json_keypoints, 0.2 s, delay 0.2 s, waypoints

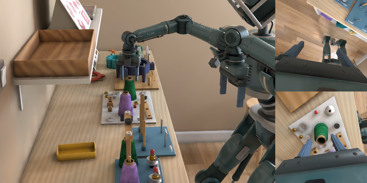R 459 -486 121, 0 0 -100, -88 48 0, 64. L 307 286 301, 0 0 -100, 0 -100 0, 110. Base. Camera 962 1451 830, -25 -90 -36, -96 27 0
{"right": {"points": [458.7, -485.7, 241.2, 495.4, -506.2, 121.2, 421.8, -465.6, 121.2]}, "left": {"points": [306.8, 286.0, 420.9, 306.7, 221.0, 300.9, 306.8, 351.0, 300.9]}, "base": [0.0, 0.0, 0.000]}

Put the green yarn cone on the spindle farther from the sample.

{"right": {"points": [459.0, -485.6, 227.1, 496.0, -506.1, 107.2, 422.4, -465.5, 107.0]}, "left": {"points": [307.3, 285.3, 420.9, 307.2, 220.3, 300.9, 307.3, 350.3, 300.9]}, "base": [0.1, -0.6, -0.001]}
